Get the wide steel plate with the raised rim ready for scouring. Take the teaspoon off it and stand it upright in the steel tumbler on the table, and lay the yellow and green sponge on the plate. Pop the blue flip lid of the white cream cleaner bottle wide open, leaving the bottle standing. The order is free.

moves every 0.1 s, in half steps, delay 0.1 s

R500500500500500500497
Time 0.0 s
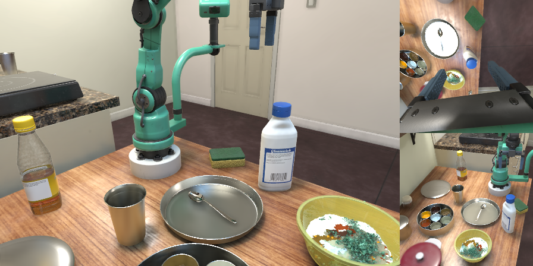C523 R530515400501600500552500585076

R498508496
R493520492502502504489
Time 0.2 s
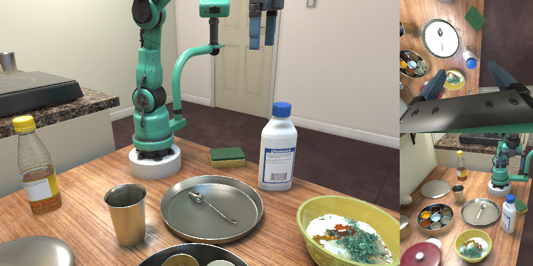C523 R530515400501600500552500585076

R488540482505504504500
R482562471507506508486
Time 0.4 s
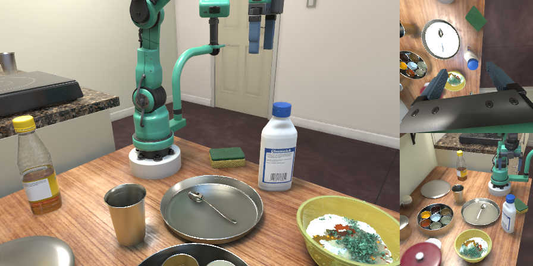C523 R529519398499600501553499584065

R477578465507506510500
R473588462508506511491
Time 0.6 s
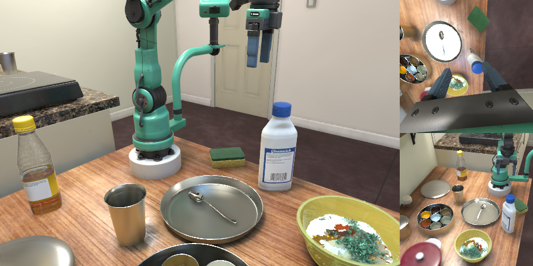C523 R526527395495600504555499583056

R472590461508506511500
R474590460508508511494
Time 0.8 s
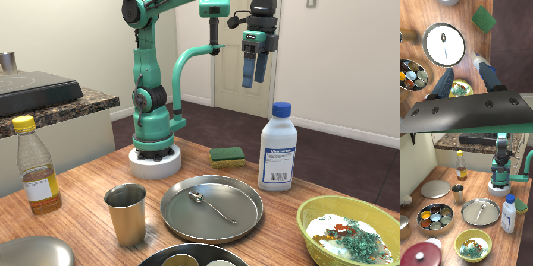C523 R523537390492599508557499582047

R473592458508508511500
R473592458508508511500
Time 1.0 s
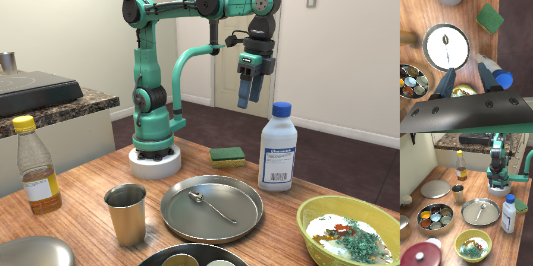C523 R521547386488599511560498580041

R474590460507506512500
R474590460507506512496
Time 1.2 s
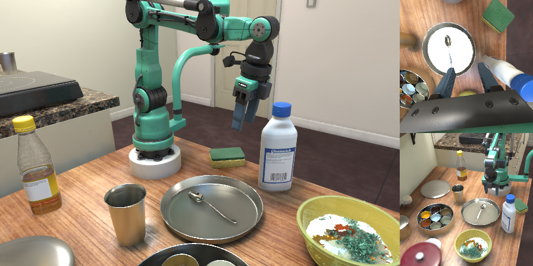C523 R518556382484598514562499579041

R474592460509508513500
R474592460509508513500
